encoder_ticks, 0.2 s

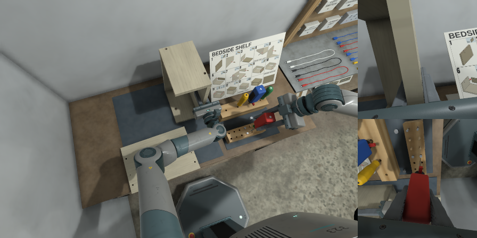R joints 29 65 -44 135 74 -70 -17, 422 -232 1075, 12 45 -88, -97 26 0, 42. L joints 48 7 -99 81 -42 -84 -72, 707 -51 1030, 100 0 0, 0 -100 0, 18. Torso joints 929. Base. Camera 292 183 1810, 33 -11 -94, -31 -95 0
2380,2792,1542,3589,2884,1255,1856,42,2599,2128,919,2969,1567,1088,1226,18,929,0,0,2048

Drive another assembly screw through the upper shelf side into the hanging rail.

2368,2782,1532,3574,2870,1261,1843,31,2599,2129,919,2971,1568,1091,1227,0,929,0,0,2048
